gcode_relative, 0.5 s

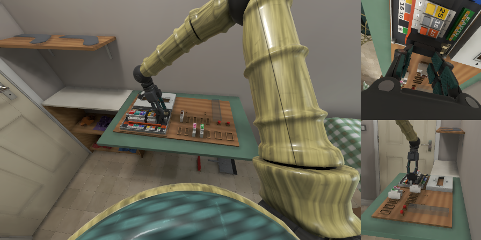R 706 -15 137, -10 -27 -96, 94 -34 0, 44. Base. Head -12 46. Camera 130 -17 628, 68 -14 -72, -21 -98 0

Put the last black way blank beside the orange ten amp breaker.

G91 G1 X2.1 Y4.3 Z-15.5 A0.0 B0.0 C0.0 S33.8
